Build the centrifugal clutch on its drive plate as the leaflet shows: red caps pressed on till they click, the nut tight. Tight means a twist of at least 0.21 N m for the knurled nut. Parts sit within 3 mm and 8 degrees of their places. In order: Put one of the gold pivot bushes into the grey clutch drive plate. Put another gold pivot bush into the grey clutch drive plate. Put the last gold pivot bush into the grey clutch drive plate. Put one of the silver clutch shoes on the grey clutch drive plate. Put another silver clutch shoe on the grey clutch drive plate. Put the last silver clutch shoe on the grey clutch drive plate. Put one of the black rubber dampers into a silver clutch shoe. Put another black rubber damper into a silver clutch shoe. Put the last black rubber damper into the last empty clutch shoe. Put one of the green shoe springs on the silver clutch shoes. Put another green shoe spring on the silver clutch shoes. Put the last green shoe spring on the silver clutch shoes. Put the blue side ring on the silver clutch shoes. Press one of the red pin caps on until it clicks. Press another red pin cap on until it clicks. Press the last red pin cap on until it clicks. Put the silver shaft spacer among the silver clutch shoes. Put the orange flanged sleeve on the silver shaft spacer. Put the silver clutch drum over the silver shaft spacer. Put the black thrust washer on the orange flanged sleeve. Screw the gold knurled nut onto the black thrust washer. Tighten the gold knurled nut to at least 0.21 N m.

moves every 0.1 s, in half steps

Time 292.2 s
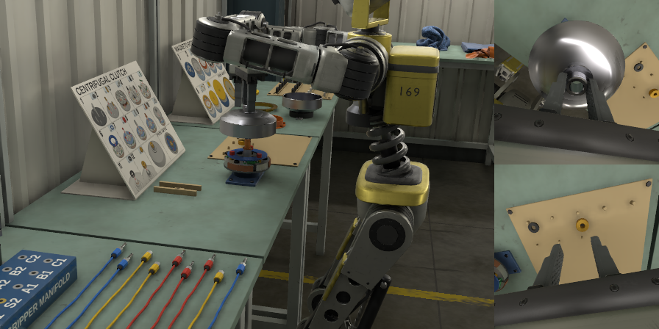C518 R499607732500600500518501598040e564560762 L506595660500600500470500595028e486542590

L501538498e497518500
L502536501e497516503
L503532500e497516500
L501522498e499512502
L501518498e498508499
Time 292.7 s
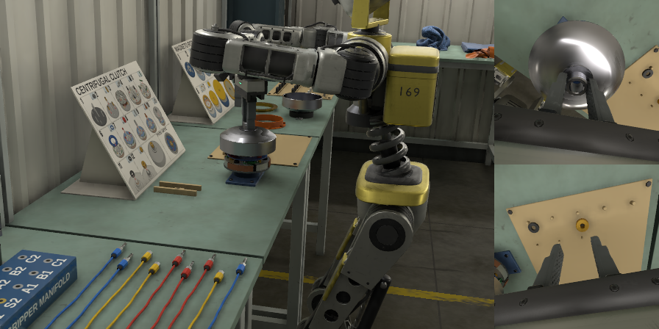C518 R499607732500600500518500598040e564560762 L506606660501600500470500595028e485547590

L500512500e500504503
L502508501e501504506
L502502501e500502503
L501500498e500502500
L501500498e500502500
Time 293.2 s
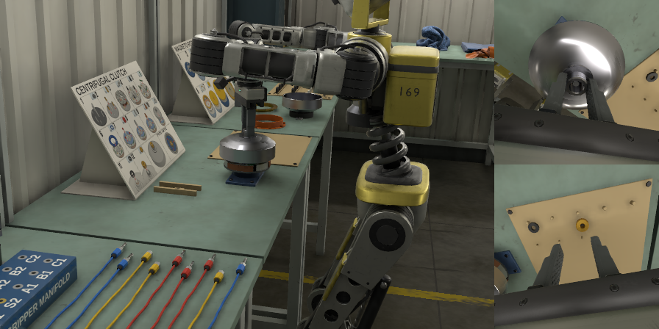C518 R499607732500600500518501598040e564560762 L506611660501600500470500595028e485549591

L501498498
L500496500
hold
hold
hold
L502498501
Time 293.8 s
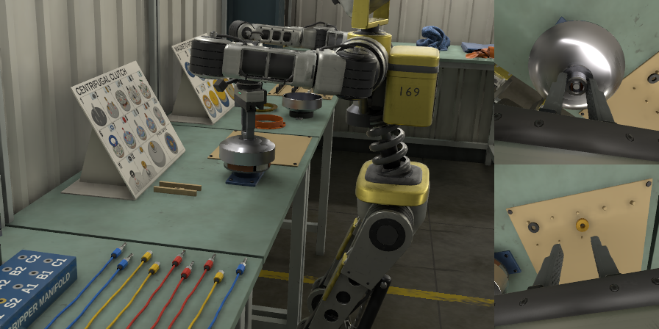C518 R499607732500600500518500598040e564560762 L505612660501600500470500595028e484550591

L500504500
L501510498
L500508500
L503506500
L502500501
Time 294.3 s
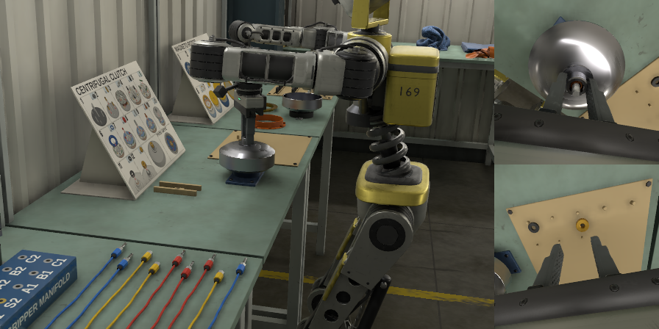C518 R499607732500600500518500598040e564560762 L505616660501600500470500595028e484552591

hold
L500492500
hold
hold
R497506482500494500500 L501498498500500500512
R491514464500488500500 L501496498
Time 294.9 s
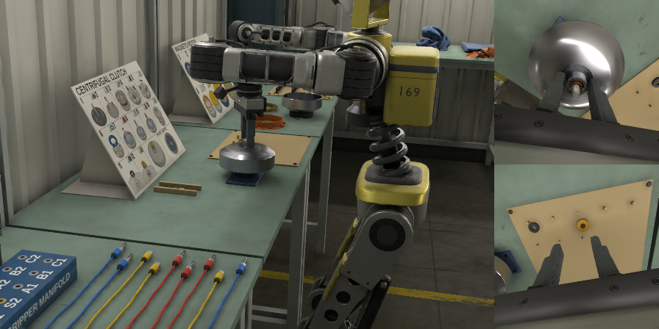C518 R499607730500600499517501599040e564561762 L505617660501600501470499595041e484553591

R485536446500484500500 L501486498
R481554438500482500500 L498472496
R481566435500482500500 L497456482
R483568436500484500500 L492448462500500500510
R483568442500486500500 L483454439e504468436
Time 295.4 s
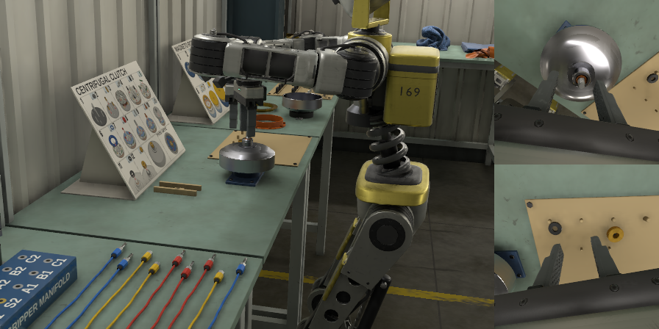C518 R495622714500600500501500600040e553567757 L505608656500600501470500595050e484548587

R485566449500486500500 L477466421
R489554463500488503500 L476478410
R495540478500492503500 L474486406
R498520490500496500500 L473492407
L474496409
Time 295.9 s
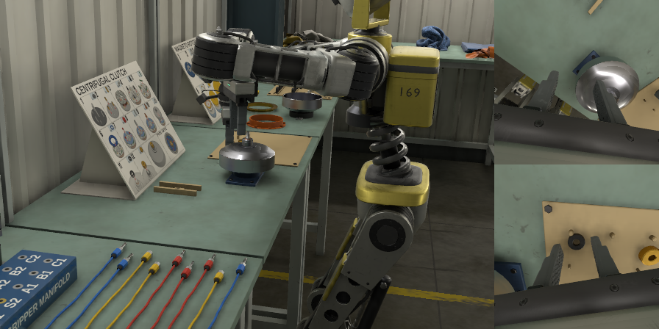C518 R492634706500600500492500600040e547573752 L498602633500600501470499595050e489546561

L476500407
L474502406
L473506407e554508413
L474510409497500500500
L476512413
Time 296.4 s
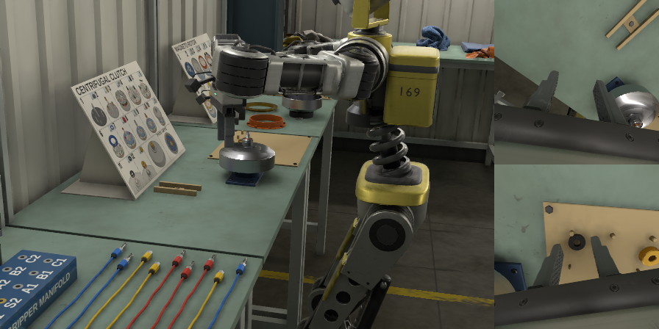C518 R492634706500600500492500600040e547573752 L491603608500600501470499595050e502549536

L480516421
L483520442
L489520463
L494512482
hold
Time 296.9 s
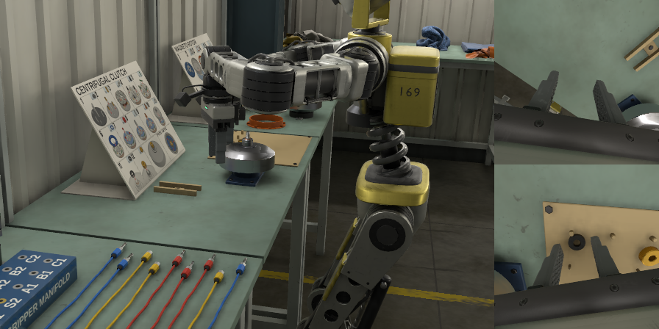C518 R492634706500600500492500600040e547573752 L488607594500600500470500596050e512553526

hold
hold
R502510501
R503520500
R503520500
R501514498
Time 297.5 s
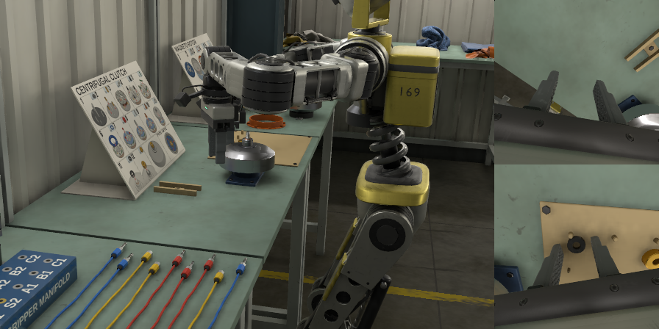C518 R493637706500600500492500600040e548574752 L488607594500600500470500595050e512553527

hold
R500502500
R499500502500500500460
hold
hold
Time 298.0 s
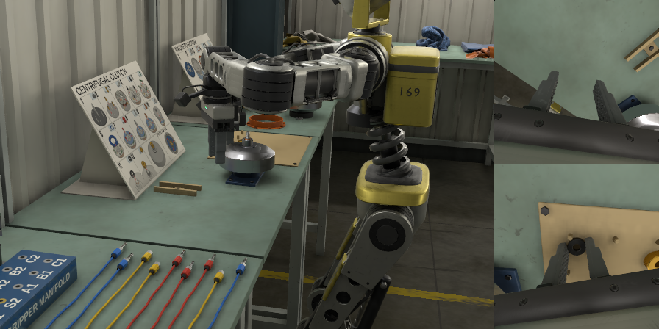C518 R493638706500600500492500600025e548575752 L488607594500600500470500595050e512553527

hold
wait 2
R500480500
R501460496
R506446477
R513440453
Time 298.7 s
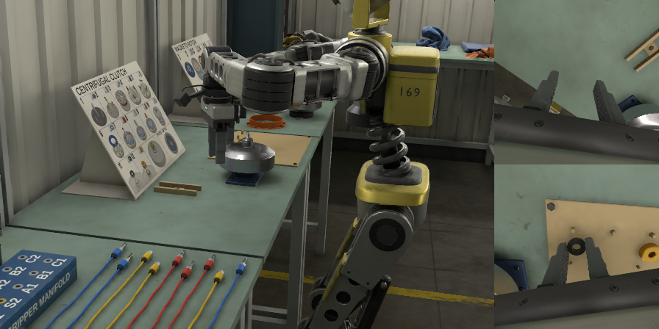C518 R493631704500600500492500600025e547572752 L488607595500600500470500595050e512553527

R518436434e472472487
R520436423
R522440417
R523444413
R524448411
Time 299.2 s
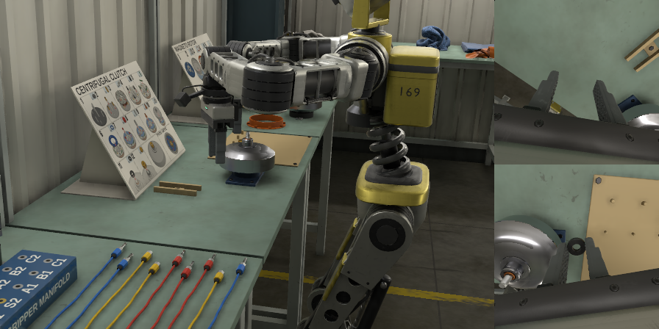C518 R499615684500600500492500600025e537566745 L488607594500600500470500595050e512553527

R524450411
R524456411
R523468415
R518490434
R512508458
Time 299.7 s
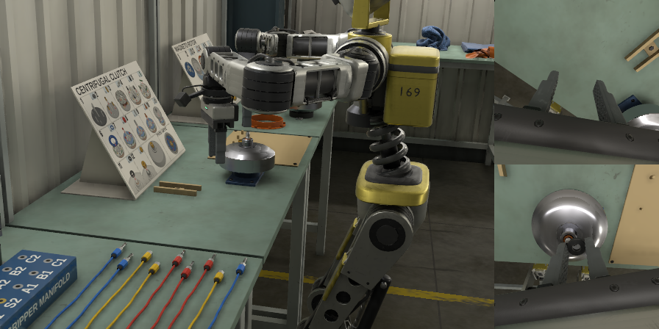C518 R505605662500600500492500600025e525562730 L488607594500600500470500595050e512553527

R505512481
hold
hold
hold
R500504500
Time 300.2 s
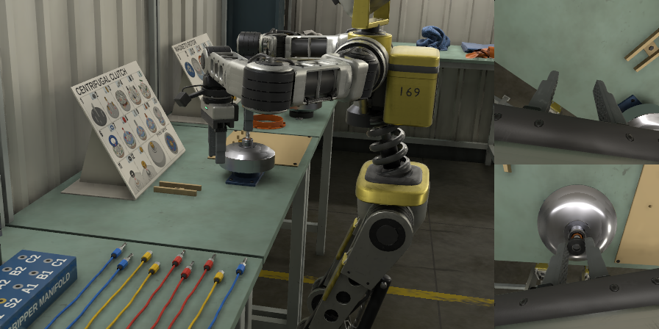C518 R505607660500600500492500600025e524563729 L488607594500600500470500595050e512553527

R500508500
R500510500
R500510500
R500510500
R500512500
